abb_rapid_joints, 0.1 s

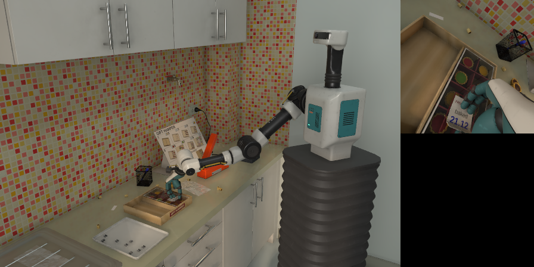R joints 42 8 40 -15 -69 60, 590 -372 50, -9 19 -98, 47 -86 -21, 33, tips 15 19 123, 24 68 125, 6 67 125, -10 40 64, -21 39 58. Torso joints 438. Base. Camera 1025 1153 860, -34 -89 -29, -93 36 -2
MoveAbsJ [42.4,8.5,40.5,-15.1,-69.1,60.3], vmax, fine, tool0;
g_MoveTo 33.3;
Set_thumb [15.0,19.3,123.2];
Set_index [23.7,67.9,124.6];
Set_middle [6.1,67.3,125.0];
Set_ring [-10.1,40.2,64.3];
Set_little [-21.3,39.0,57.8];
Set_torso [438.0];
Set_base [0.0,0.0,0.0];

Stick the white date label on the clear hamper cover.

MoveAbsJ [42.4,8.4,40.3,-15.1,-68.9,60.4], vmax, fine, tool0;
g_MoveTo 26.4;
Set_thumb [15.0,28.3,123.2];
Set_index [23.7,66.9,124.6];
Set_middle [6.1,65.3,124.0];
Set_ring [-10.1,40.3,65.9];
Set_little [-21.3,39.2,59.1];
Set_base [0.1,0.1,0.0];
